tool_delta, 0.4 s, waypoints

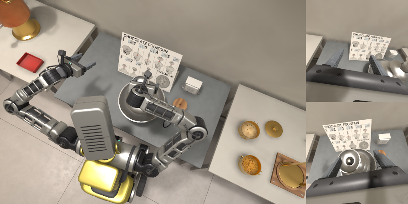R -22 836 419, 18 72 67, 97 0 -25, 97. L -330 843 554, 48 47 74, 84 0 -55, 78. Base. Camera 1263, 1 93 36, 100 -1 0

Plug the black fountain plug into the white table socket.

R496576546496466504488 L500500501
